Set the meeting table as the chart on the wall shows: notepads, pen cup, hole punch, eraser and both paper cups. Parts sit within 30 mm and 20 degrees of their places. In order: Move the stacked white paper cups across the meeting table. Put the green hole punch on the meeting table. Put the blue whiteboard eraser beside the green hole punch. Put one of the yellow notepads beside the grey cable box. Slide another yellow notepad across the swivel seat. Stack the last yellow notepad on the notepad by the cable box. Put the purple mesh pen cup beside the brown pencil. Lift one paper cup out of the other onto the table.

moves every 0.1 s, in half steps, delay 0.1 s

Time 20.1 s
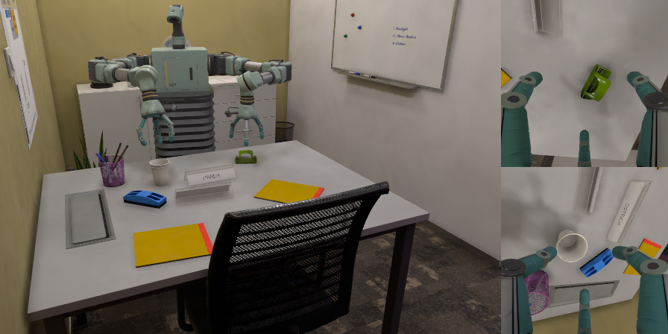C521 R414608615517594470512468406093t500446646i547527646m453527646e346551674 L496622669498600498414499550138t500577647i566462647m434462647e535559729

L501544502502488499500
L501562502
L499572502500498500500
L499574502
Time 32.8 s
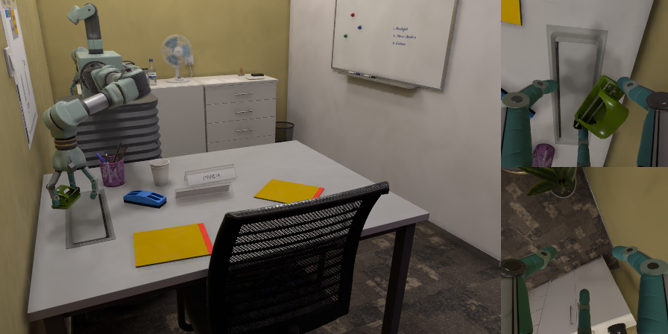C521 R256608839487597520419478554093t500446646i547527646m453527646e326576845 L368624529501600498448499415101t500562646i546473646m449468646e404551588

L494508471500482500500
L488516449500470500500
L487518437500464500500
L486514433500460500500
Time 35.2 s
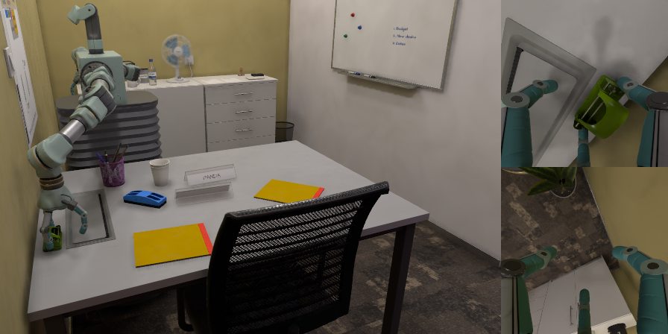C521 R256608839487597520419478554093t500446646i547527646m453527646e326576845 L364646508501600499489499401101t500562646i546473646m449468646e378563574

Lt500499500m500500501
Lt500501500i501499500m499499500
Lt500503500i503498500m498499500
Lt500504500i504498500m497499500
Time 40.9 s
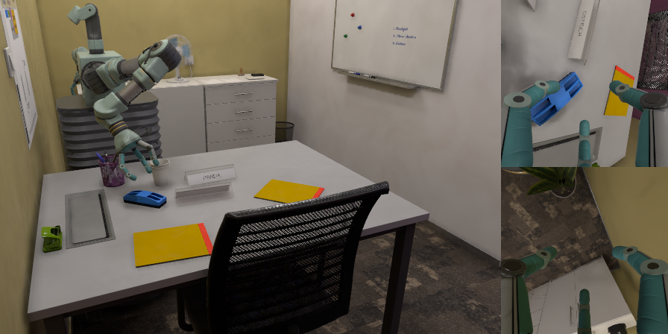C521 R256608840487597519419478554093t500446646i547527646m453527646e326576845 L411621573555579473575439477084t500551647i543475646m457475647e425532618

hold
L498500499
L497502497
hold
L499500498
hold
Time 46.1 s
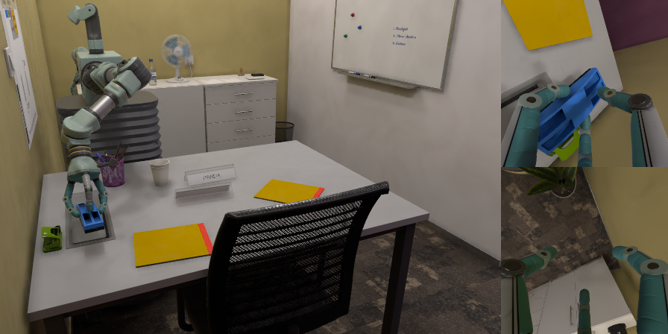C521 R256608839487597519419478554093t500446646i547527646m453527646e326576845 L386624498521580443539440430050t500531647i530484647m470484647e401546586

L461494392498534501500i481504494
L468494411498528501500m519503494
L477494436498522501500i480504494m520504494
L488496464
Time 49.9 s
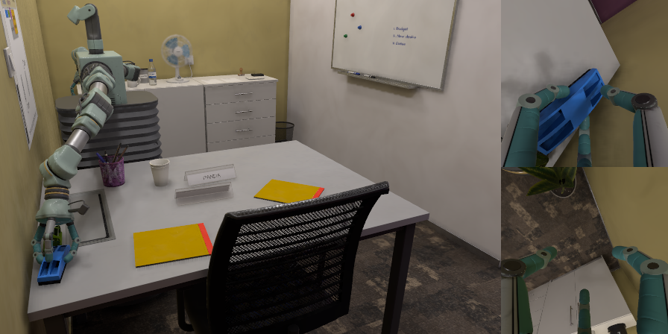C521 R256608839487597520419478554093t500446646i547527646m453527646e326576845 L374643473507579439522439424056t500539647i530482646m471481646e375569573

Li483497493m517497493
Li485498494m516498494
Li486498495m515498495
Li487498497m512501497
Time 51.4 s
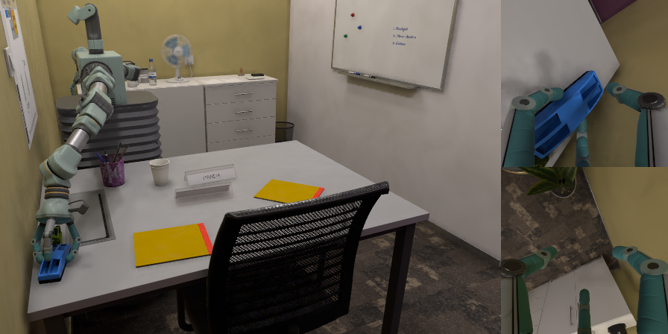C521 R256608839487597520419478554093t500446646i547527646m453527646e326576845 L374643473507579440522440423069t500546647i532473646m468476646e375569573

Li506503500m495501500
Li506504500m494501500
Lm494501500
L501492502
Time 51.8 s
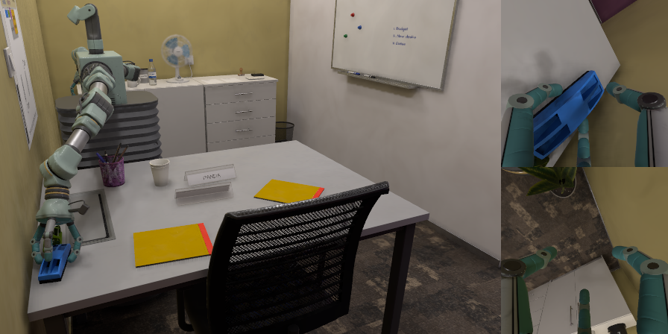C521 R256608839487597520419478554093t500446646i547527646m453527646e326576845 L374643473507579439522440423074t500546647i538476646m462477646e375569573

L501472502i501501500
L501446502
L501416502i501500500
L501402502
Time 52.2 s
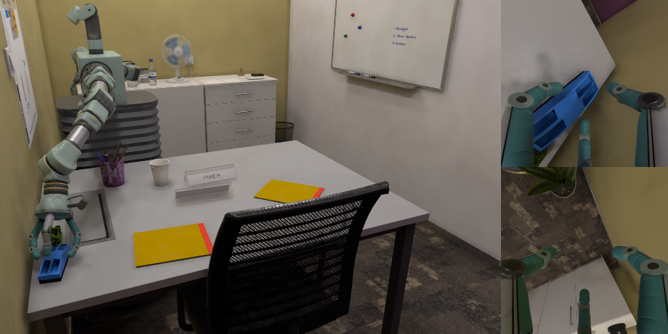C521 R256608839487597520419478554093t500446646i547527646m453527646e326576845 L374638473507579439522440423075t500546647i539477646m460477646e377566574

L501406502
L501426502
L501456502
hold
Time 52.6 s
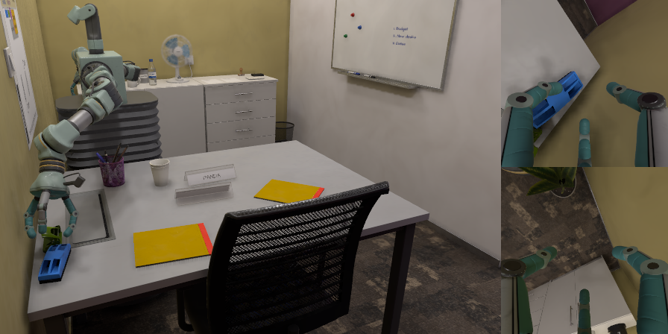C521 R256608839487597520419478554093t500446646i547527646m453527646e326576845 L374623473507579439522439424075t500546647i540477646m460477646e383559575

hold
hold
R476496494504500501500t500505500i496498500m504498500 L499494502500510500500t500496500i497502500m503502500
R448494485509500504500t500512500i489494500m511494500 L498492507500520500500t500488500i490506500m510506500
R416492473513500503500t500512500m511494500e407470525 L496490509500532500500t500488500i490506500m510506500
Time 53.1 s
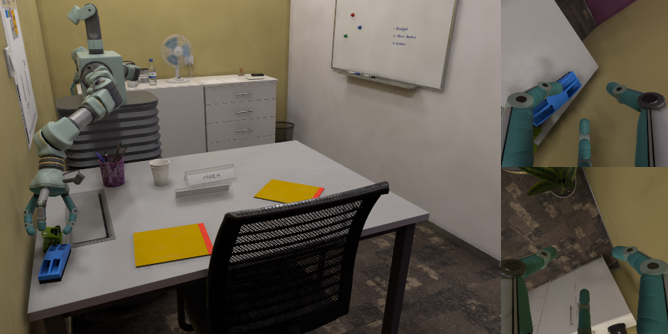C521 R255608839487597520419478554091t500447646i547527646m453527646e326576845 L374622473506579439521440423074t500545647i539477646m461478646e384559576

R399496463513500503500t500512500i489494500m510494500e384468523 L493490512500538500500t500488500i490506500m510506500
R395504456513500501500t500511500i490494500m510494500e370462516 L493490512500540500500t500488500i490506500m510506500
R401510454510500499500t500511500i490494500m510494500e373466507 L492488510500538500500t500495500i490506500m510505500
R421514459506500498500t500511500i490494500m510494500e392476498 L496490509500532500500t500494500i496502500m504502500
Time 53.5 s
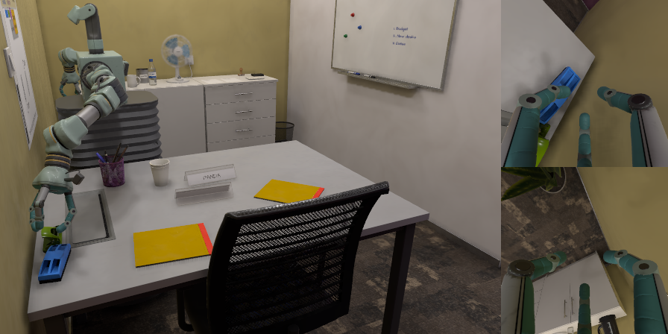C521 R239607833486595528419473552061t500463646i534519647m466520647e306570849 L372620474494579440504440420045t500529647i527484647m473485646e387557577

R444512469t500511500i490494500m510494500 L496492507500524500500i496502500m504502500
R471508483499500498500t500502500i496498499m504497499 L500496506500514500500t500493498i494504498m506503498
R490502494500500500500t500509497i487493495m513493495 Lt500499500i498501500m502501500
Rt500501500i498499500m502499500
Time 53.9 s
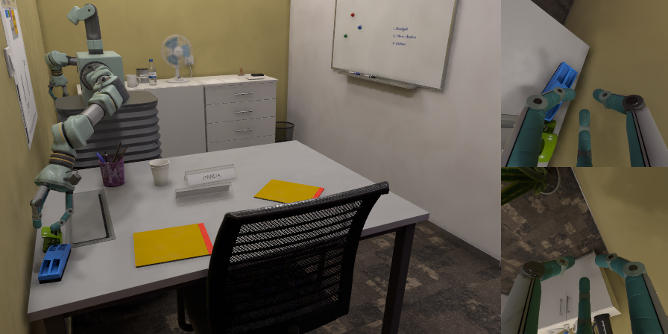C521 R227610827487594531419472552036t500475646i523513646m477513646e291566849 L371620475484579441491440421030t500522646i520488646m480488646e389557578

Rt500508498i490494497m509495497
Rt500499502i502501503m497501503
R501498502t500504499i495497498m505497498
Rt500497501i505503502m496502502 B498500500
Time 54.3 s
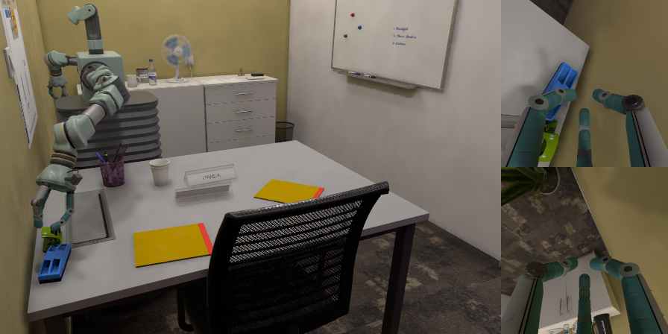C521 R227610826487594531419472552023t500479646i516509645m483510645e290566849 L371620476484579442490440421029t500523647i520489647m480488646e389556578

L501496502 B495500500
B490500501
Rt500499501i502501501 B486500502
B482499502
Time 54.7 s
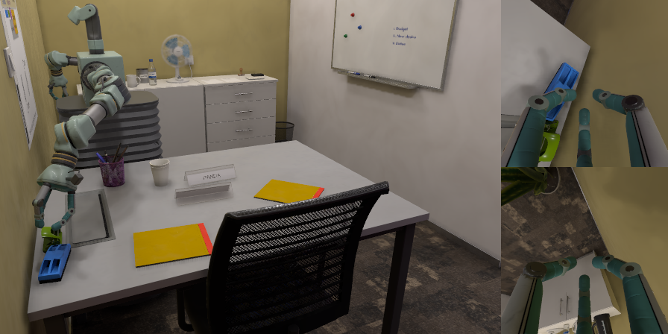C521 R228610827487594531419472552028t500478646i519511646m481511646e292566850 L373620476484580442490440421029t500523647i520489647m480488646e391556579

B478499502
B474499502
B470500503
B467499503
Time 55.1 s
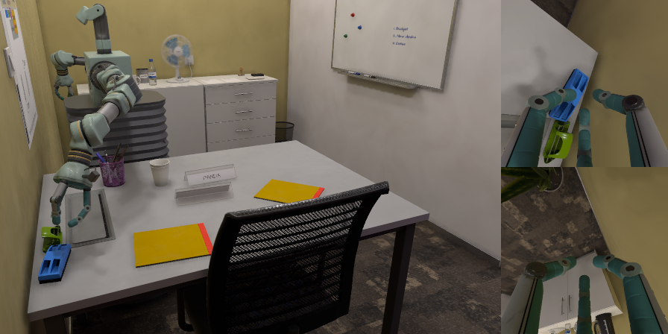C521 R236610831487594531419472551029t500477647i520512647m481511646e301566854 L384619481484579441491440421029t500523647i520489647m480488646e402556585

B463499504
B459499504
B455499505
B452499505
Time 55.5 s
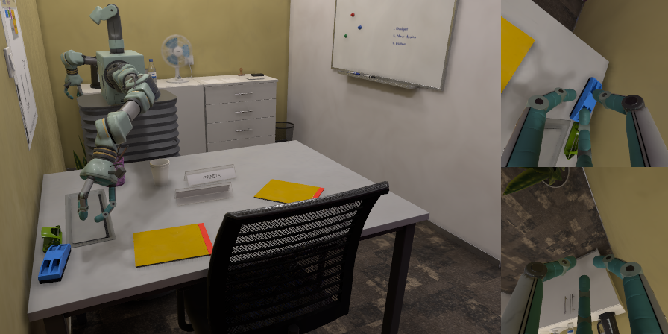C521 R247610836487594531418472550029t500477647i520512647m481511646e311566859 L398620487485580441492440421029t500523647i520489647m480488646e414556590

B449499505
B445499505
B442498505
B439498506
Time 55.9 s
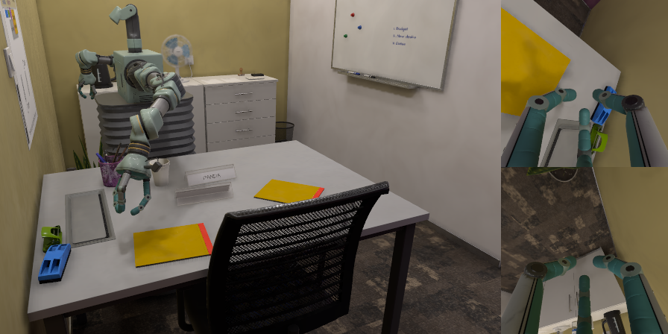C521 R264610844486594530417472549029t500477647i520512647m481511646e327566868 L419620497486579441493440420029t500523647i520489647m480488646e434556601

B437498506
B435499507
B432498507
B430498507
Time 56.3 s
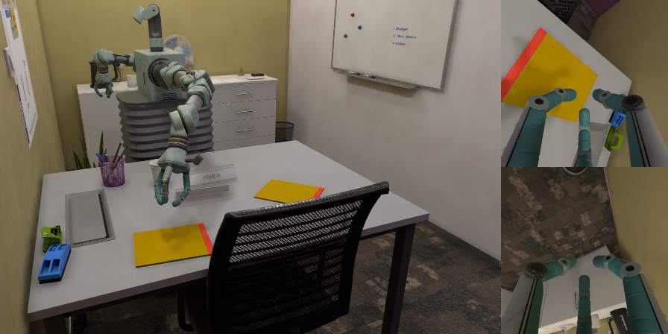C521 R287610855486594530416472547029t500477647i520512647m481511646e352566882 L449619512487579441495440420029t500523647i520489647m480488646e465556617

B427498507
B426498507
B424498508
B423498508
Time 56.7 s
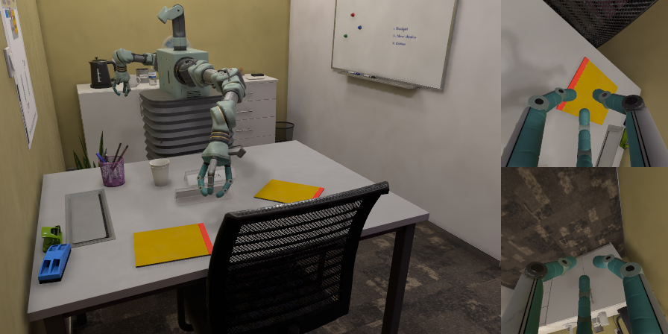C521 R307610866485594530416472546029t500477647i520512647m481511646e370566893 L476620526488579441496440420029t500523647i520489647m480488646e487556629

B421498508
B421498507
B420498508
B419498508
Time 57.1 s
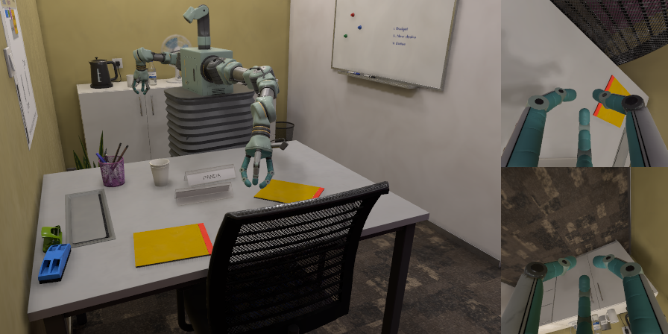C521 R336610881484594529415472544029t500477647i520512647m481511646e400566912 L513619546489579440498440420029t500523647i520489647m480488646e524556652

B418498508
B418498508
B418497508
B419497508
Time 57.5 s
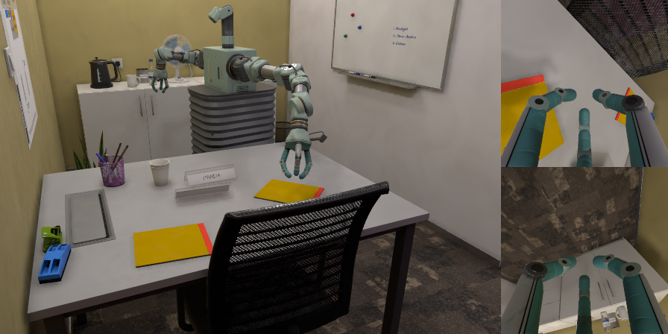C521 R358610894484594529414472542029t500477647i520512647m481511646e419566924 L542619562490579440500440420029t500523647i520489647m480488646e548556666

B419498508
B420498508
B420498508
B422498508
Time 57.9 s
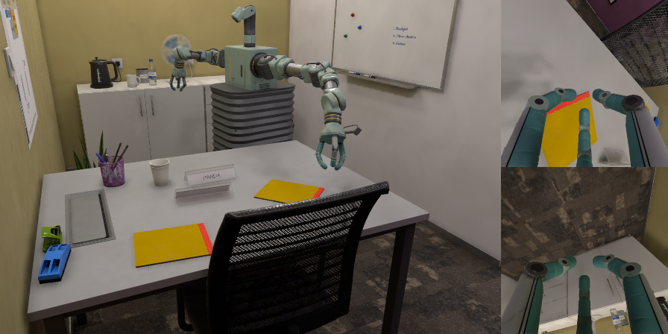C521 R387610912483594529413472540029t500477647i520512647m481511646e450566945 L579620584492579440502440420029t500523647i520489647m480488646e586556691

B423498508
B424498507
B426498507
B428498507
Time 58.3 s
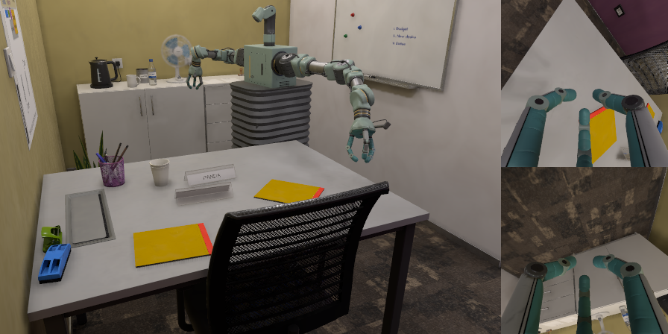C521 R408610925482594528412472538029t500477647i520512647m481511646e467566957 L606620601493579440503440420029t500523647i520489647m480488646e607557705

B430498507
B432498507
B434498507
B437498506
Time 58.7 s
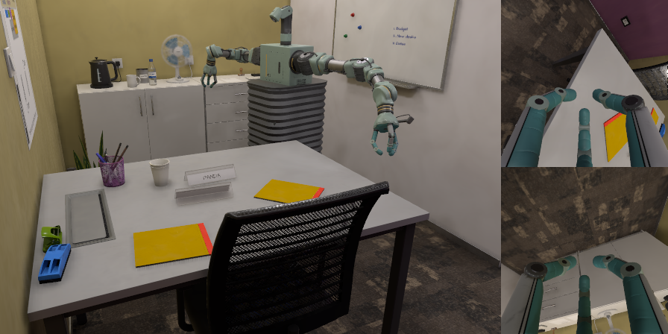C521 R432610941482594528411472536029t500477647i520512647m481511646e493566976 L637619622494579440505440420029t500523647i520489647m480488646e639556728

B440498506
B443499506
B445499506
B449499505
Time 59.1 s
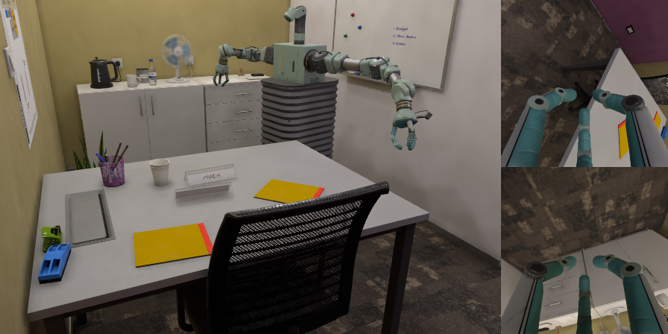C521 R448610952481594528411472535029t500477647i520512647m481511646e506566986 L658619636495579439506440420029t500523647i520489647m480488646e655556740

B452498504
B456499504
B459499504
B463499504
